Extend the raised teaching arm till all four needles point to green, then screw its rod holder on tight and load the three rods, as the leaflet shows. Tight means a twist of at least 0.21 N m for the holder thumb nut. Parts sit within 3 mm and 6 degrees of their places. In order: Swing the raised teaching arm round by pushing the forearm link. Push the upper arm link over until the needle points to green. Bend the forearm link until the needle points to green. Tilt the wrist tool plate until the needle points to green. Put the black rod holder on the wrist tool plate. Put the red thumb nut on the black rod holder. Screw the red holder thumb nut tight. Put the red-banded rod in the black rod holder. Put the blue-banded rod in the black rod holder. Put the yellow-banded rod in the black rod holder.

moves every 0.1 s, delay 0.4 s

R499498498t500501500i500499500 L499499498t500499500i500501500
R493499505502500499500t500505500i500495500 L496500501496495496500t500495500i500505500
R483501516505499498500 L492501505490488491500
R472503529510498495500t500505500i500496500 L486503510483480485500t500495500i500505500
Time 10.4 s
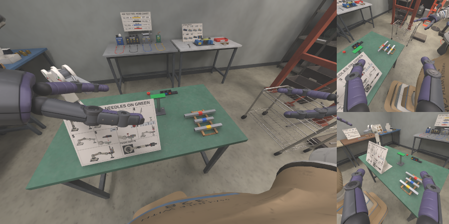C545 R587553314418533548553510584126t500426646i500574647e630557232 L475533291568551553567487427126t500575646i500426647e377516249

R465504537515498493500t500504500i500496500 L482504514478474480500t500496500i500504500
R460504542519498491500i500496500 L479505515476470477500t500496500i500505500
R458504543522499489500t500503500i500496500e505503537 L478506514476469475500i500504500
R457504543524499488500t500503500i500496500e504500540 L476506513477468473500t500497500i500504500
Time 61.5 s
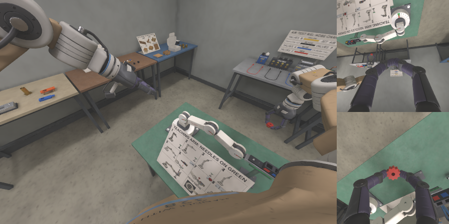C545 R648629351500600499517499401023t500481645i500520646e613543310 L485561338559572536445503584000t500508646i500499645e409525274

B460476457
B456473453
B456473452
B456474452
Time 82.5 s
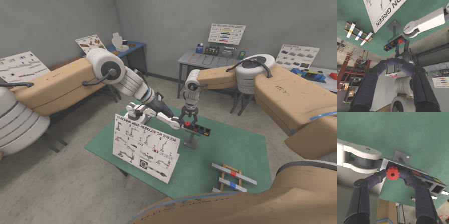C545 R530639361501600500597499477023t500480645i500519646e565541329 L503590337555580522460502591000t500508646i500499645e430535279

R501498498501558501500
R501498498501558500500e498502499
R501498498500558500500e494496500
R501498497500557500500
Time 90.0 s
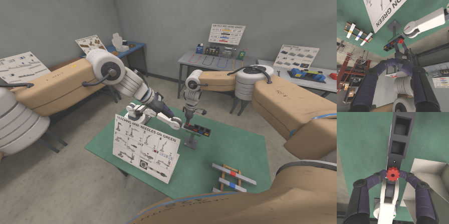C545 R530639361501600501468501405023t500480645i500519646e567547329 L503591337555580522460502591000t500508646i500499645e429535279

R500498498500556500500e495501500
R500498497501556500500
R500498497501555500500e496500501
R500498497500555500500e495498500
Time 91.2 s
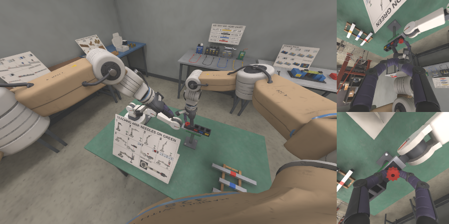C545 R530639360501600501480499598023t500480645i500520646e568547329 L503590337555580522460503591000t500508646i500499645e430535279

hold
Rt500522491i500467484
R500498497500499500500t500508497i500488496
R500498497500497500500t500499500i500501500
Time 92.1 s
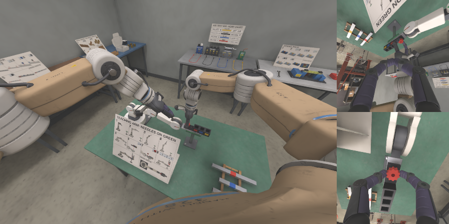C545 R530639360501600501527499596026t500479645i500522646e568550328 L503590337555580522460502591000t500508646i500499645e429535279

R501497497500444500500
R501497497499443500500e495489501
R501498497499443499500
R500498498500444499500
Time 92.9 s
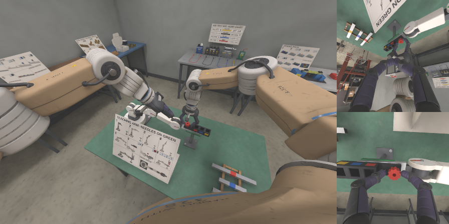C545 R530638359501600501405501532034t500475645i500526647e567541329 L503590337555580522460502591000t500508646i500499645e429535279

R500498499500444500500e496497501
R500498499500444500500e499502501
R500498499500444499500t500499500
R500498499500442499500e496502501
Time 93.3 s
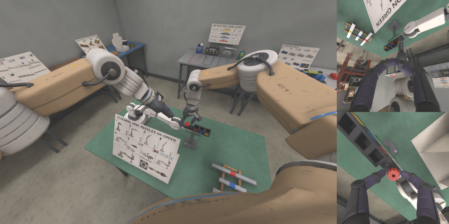C545 R531638360501600500413501450034t500475646i500526646e566538329 L503590337555580522460503591000t500508646i500499645e429535279

R499497499499443500500e497504500
R500499498499444500500e498505500
R499498499500444499500
R499498499500444499500e494502500
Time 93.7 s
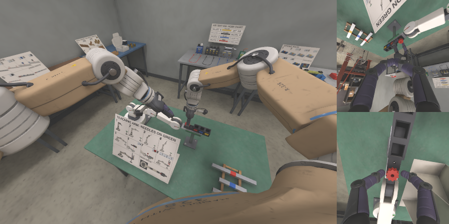C545 R531637360501600501480501402036t500473646i500526646e565536329 L503590337555580522460503591000t500508646i500499645e429535279

R498498498500443500500e498504501
R499498497500444500500e499503500
R499498498500445500500e497501501
R499499498500448500500e497502500
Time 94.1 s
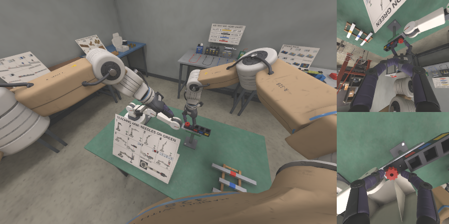C545 R531638360501600500560500420037t500473646i500526646e565537329 L503590337555580522460502591000t500508646i500499645e429535279

R499499498500467499500
R499497498500488499500
R499497498500498500500
hold
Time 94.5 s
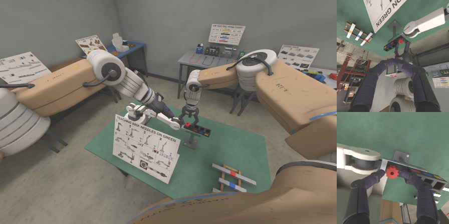C545 R530638360501600501600499491037t500473646i500526646e565537329 L503591337555580522460503591000t500508646i500499645e429535279

R500499498t500505500i500496500
R500501499
R500503499t500505500i500496500
R500502498t500505500i500496500
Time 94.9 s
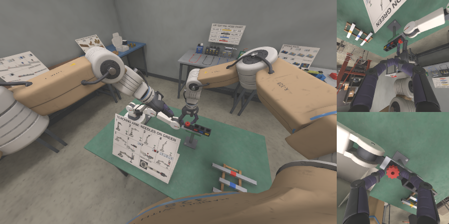C545 R530637360501600501599499511037t500473646i500526646e565536329 L503590337555580522460502591000t500508646i500499645e430534279

R500500498500502500500t500499500i500496500
R500499498500507500500t500499500i500496500
R500499498500516500500t500507498i500491498
R500498498501534500500t500520493i500476490
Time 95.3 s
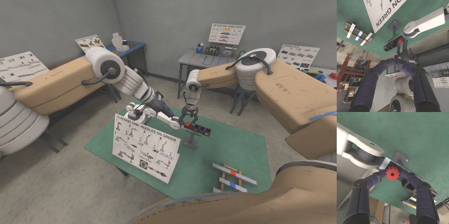C545 R530638361501600501599499511029t500477646i500522646e564537329 L503590337555580522460502591000t500508646i500499645e430534279

R499498498501550500500t500531486i500463479
R500498498501557500500t500532484i500460476
R500498498501559500500t500532484i500459475
R501498498501559501500
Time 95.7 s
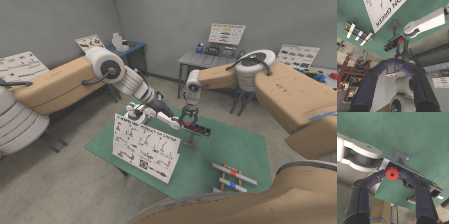C545 R530638361501600500600499492026t500478646i500520647e564538329 L503590337555580522460502591000t500508646i500499645e430534279

R501498498501559501500t500531484
R501498498500559500500e496508499
R501498497500558500500
R501498497501558500500e497502500
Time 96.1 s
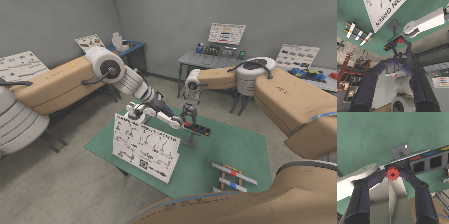C545 R530638361501600501560500420023t500480646i500519646e566542329 L503590337555580522460503591000t500508646i500499645e430534279

R501498497501558500500e497499500
R501498497501559500500e495499501
R501498497500558500500e495498500
R501498497500547500500
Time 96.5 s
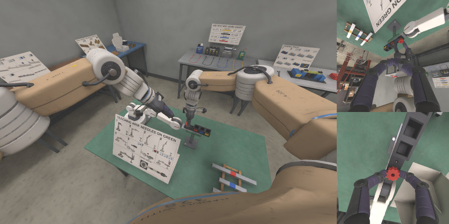C545 R531639360501600500476501403023t500480646i500519646e568547329 L503591337555580522460503592000t500508646i500499645e430535279

R501498497501534500500
R501498497501525500500e496498501
R501498497500518500500
R501498497500516499500
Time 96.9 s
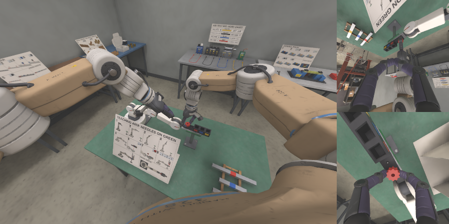C545 R531639360501600500412501453023t500481646i500520646e568546329 L503591337555580522460502591000t500508646i500499645e430535279

R501498497500516499500
R501498497500515500500
R501498497500515500500
R501498497500516499500e494497500
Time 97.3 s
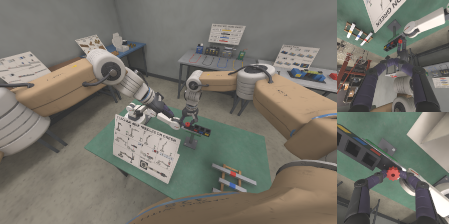C545 R531640360500600501401500488023t500481646i500520646e568546329 L503591337555580522460503591000t500508646i500499645e430535279

R501498497500516499500
R501498497500516500500
R501498497500516500500
R501498497500516499500
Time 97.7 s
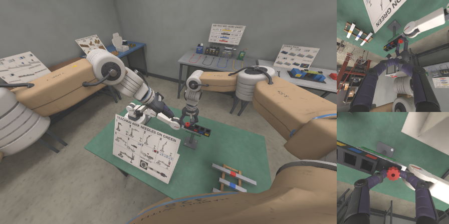C545 R531640360500600501401500512023t500481646i500520646e568548329 L503591337555580522460502591000t500508646i500499645e430535279

R501498497500515499500e495498499
R501498497500511500500
R501498497500507500500
R501498497500505499500
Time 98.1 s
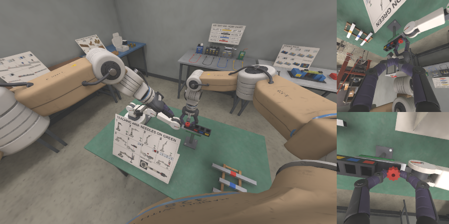C545 R531639360500600501406500535023t500481646i500520646e568547329 L503590337555580522460502591000t500508646i500499645e430535279

R501498497500505499500
R501498497500505499500
R500498498500499500500
hold
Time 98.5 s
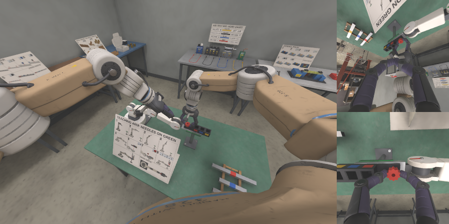C545 R531639360500600501413500549023t500481646i500520646e568547329 L503591337555580522460503591000t500508646i500499645e430535279

hold
hold
hold
R500498497500505500500
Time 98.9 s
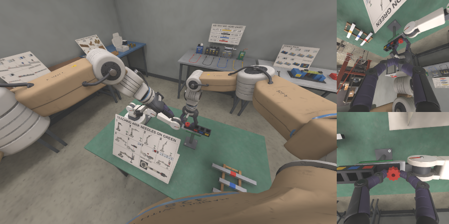C545 R531639360500600501414500551023t500481646i500520646e568547329 L503590337555580522460502591000t500508646i500499645e430535279

R500498497500510500500
R500498498500512499500e493497500
R500498498500511499500
R500498497500507500500
R500498497500503500500
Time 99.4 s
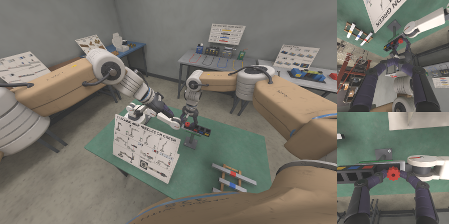C545 R530639360500600501415500553023t500481646i500520646e568547329 L503590337555580522460503591000t500508646i500499645e430535279

hold
hold
hold
R500498498500504500500
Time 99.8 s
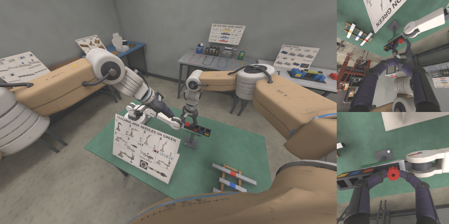C545 R531639360500600501424500565023t500481646i500520646e568547329 L503590337555580522460503591000t500508646i500499645e430535279

R500498498500506500500t500529485i500457474
R500498498500506500500
R500498498500506500500
hold
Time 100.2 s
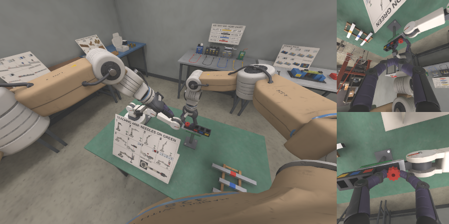C545 R530639360500600501424500565023t500481646i500520646e568547329 L503590337555580522460502591000t500508646i500499645e430535279

hold
hold
R500498498500502499500t500516494i500476490
Rt500499500i500499500
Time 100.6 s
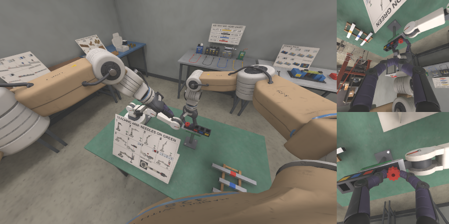C545 R530639360500600500429500571023t500481646i500520646e568547329 L503590337555580522460503591000t500508646i500499645e430535279

Rt500498500i500502500
Rt500496500i500503500
R500497497t500495500i500504500
R499494497t500495500i500504500
R499485498e499490500
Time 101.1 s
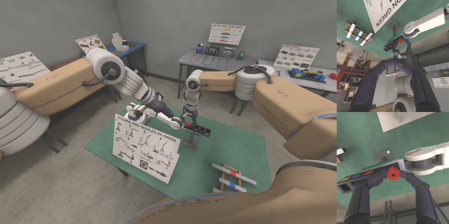C545 R530639360501600500430500571024t500480646i500521646e568547329 L503590337555580522460502591000t500508646i500499645e430535279

R501477497500499500500i500501500e501481501
R509471492500497500500e511473501
R519469486500494499500i500499500e520468498
R532479478498487497500e527475496
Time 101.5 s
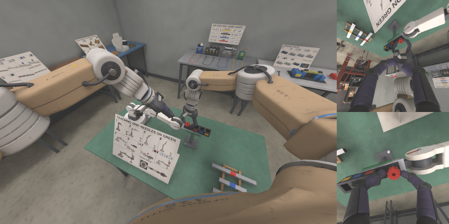C545 R530638360501600500430500572034t500475646i500526647e568547329 L503590337555580522460502592000t500508646i500499645e429535279

R543489472496479495500e532484493
R548497470495472494500
R548501470494468494500
R547503469492465494500
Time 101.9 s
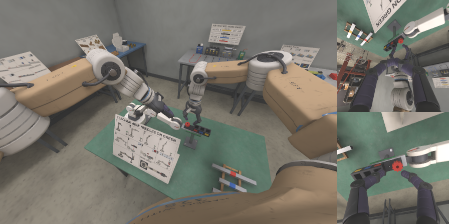C545 R535628358501600501427500568037t500473646i500527647e574536329 L503591337555580522460503592000t500508646i500499645e430535279

R546508467491463493500
R542515466490462494500
R539521465488461494500
R532528466487462495500
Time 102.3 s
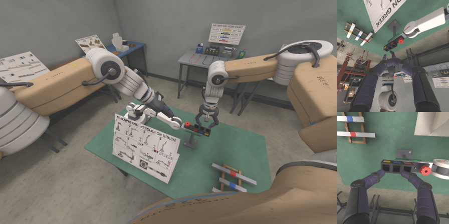C545 R554625346509600497407509536036t500473646i500526647e589530325 L503590337555580522460502591000t500508646i500499645e429535279

R525534467487463496500
R519540467487465497500
R515543468487467497500e489532504
R513545469487470498500e489539501
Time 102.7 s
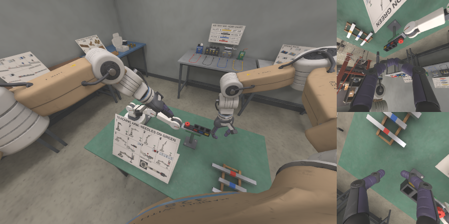C545 R573632332521597491404518478036t500473646i500526647e598533321 L502590337555580522460502591000t500508646i500499645e429535279

R512544469488474499500e491541497
R512539472491480500500e496539492
R511533476494487500500e499533490
R510526481497493500500e501524491
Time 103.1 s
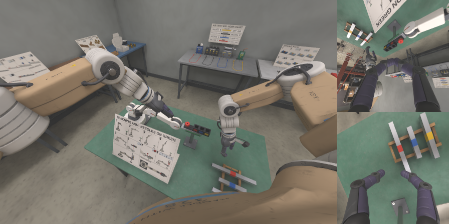C545 R583650318532594485430513429036t500473646i500526647e595545322 L502590337555580522460503591000t500508646i500499645e429535279

R506517488e503516492
R503508493
hold
R499498498500500500500
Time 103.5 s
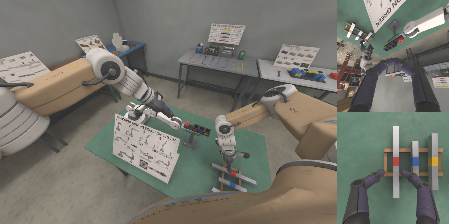C545 R588666307538591482454502411036t500473646i500526647e593562319 L502590337555580522460502591000t500508646i500499645e429535279

hold
hold
R500498499
R501500499i500499500
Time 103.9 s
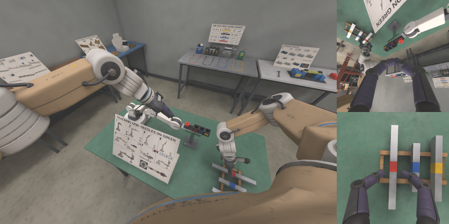C545 R591673303539591482457501410036t500473646i500526647e594566317 L502591337555580522460502591000t500508646i500499645e429535279

R504510497t500505499i500492498
R507519494500500501500t500501500i500499500
R508519494t500507498i500490497
R506514496t500499501i500503501
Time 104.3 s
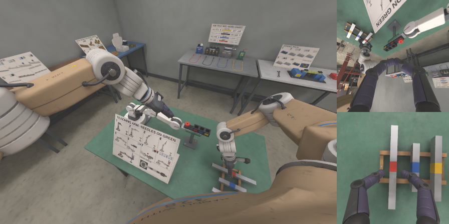C545 R591673303539590482457500410036t500473646i500526647e594566317 L502591337555580522460503591000t500508646i500499645e429535279

R503508497
Rt500497501
hold
hold
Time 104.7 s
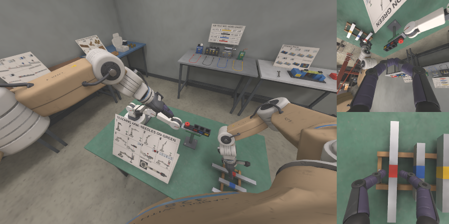C545 R594681302538591482457500410026t500478645i500520645e594570316 L502591337555580522460502591000t500508646i500499645e429535279

hold
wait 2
R499498500
hold
R499499499
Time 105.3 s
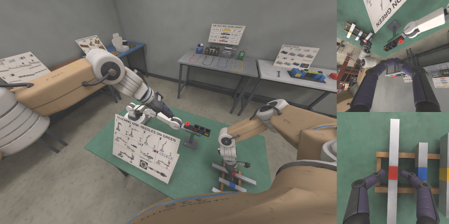C545 R594682302538591482457500410033t500475646i500525647e594571315 L502591337555580522460503591000t500508646i500499645e429535279

hold
hold
R500498498t500505500i500495500
R500498497
Rt500505500i500495500
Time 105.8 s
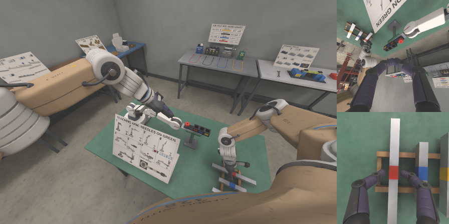C545 R594682302538591482457500410033t500475646i500525647e594571315 L502591337555580522460503591000t500508646i500499645e429535279

Rt500505500i500495500
Rt500505500i500495500
Rt500505500i500495500
Rt500501500i500495500
R499496498t500510496i500484494
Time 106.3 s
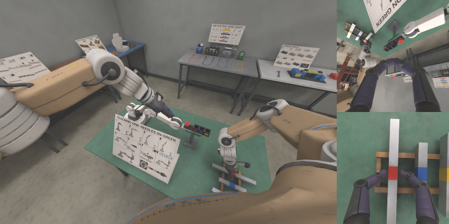C545 R594682301538591482457500410024t500480646i500520647e594571315 L502591337555580522460503591000t500508646i500499645e429535279

R499488498t500521489i500469483
R500476499t500530482i500459472
R499462501t500529483i500460473
R497451503t500529484i500459474
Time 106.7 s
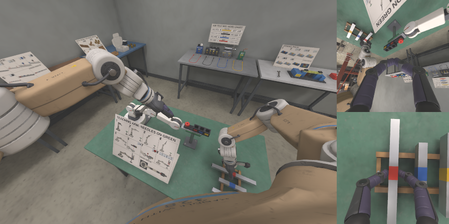C545 R594682301538591482457500410017t500483646i500517647e594571315 L502591337555580522460503591000t500508646i500499645e429535279

R496445509503500505500i500459473
R495442515506500512500
R494441518508500518500
R493442519510500522500
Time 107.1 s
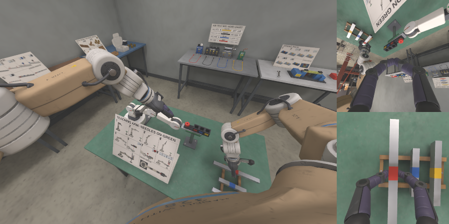C545 R594673302538591482457500409013t500485645i500515646e598565315 L502591337555580522460503592000t500508646i500499645e429535279

R493446519511500524500
R492450519512500525500
R491453520512500525500e527497433
R490455520512500526500
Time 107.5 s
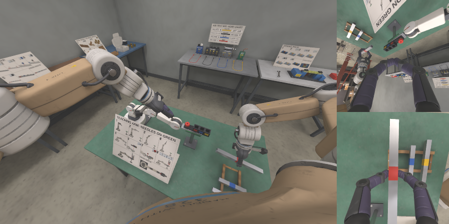C545 R591646309518598492457500409013t500486645i500515646e616548307 L502591337555580522460503592000t500508646i500499645e429535279

R488459521512500526500
R487461522513500526500
R482463524513500526500
R477466526513500526500e500512484
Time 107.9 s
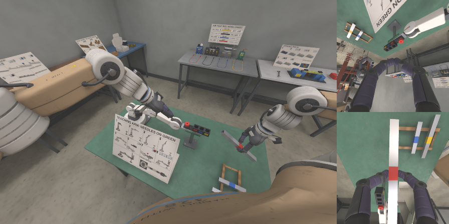C545 R587626319482598509457501410013t500486645i500515646e633541279 L502591337555580522460503592000t500508646i500499645e428535279

R470472528512500526500e499514497
R463479531512500526500e498513508
R455488533512500525500e497510519
R450496532511500522500e495504534
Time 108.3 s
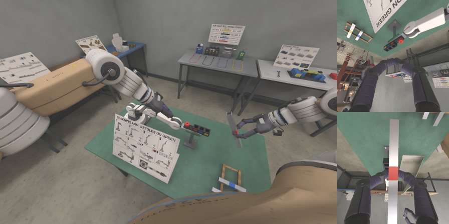C545 R579610329448581526457501410013t500486645i500515646e636544262 L502591337555580522460503592000t500508646i500499645e428535279

R453500529508501514500e492490547
R458502525504501507500e489479553
R467505517502501503500
R476506509
